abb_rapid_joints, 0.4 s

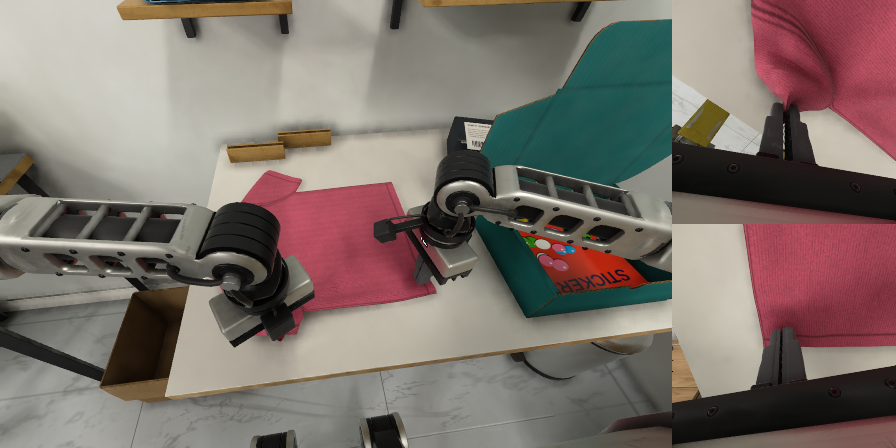R joints 50 52 -67 123 -115 94 -36, 343 -192 810, -1 0 -100, 98 20 0, 1. L joints 73 27 -96 126 -110 88 127, 280 53 824, 0 0 -100, 45 -89 0, 4. Torso joints 377. Base. Head -8 50. Camera 116 -11 1246, 64 -9 -77, -14 -99 0
T_ROB_R: MoveAbsJ [49.6,52.0,-67.3,122.6,-115.3,93.8,-36.5], vmax, fine, tool0;
T_ROB_R: g_MoveTo 0.6;
T_ROB_L: MoveAbsJ [72.9,26.9,-95.6,125.7,-110.0,88.4,126.9], vmax, fine, tool0;
T_ROB_L: g_MoveTo 4.3;
Set_torso [377.0];
Set_base [0.0,0.0,0.0];
Set_head [-8.0,50.1];

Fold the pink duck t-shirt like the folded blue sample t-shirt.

T_ROB_R: MoveAbsJ [51.3,52.1,-69.0,124.2,-114.5,93.9,-50.3], vmax, fine, tool0;
T_ROB_R: g_MoveTo 13.0;
T_ROB_L: g_MoveTo 6.4;
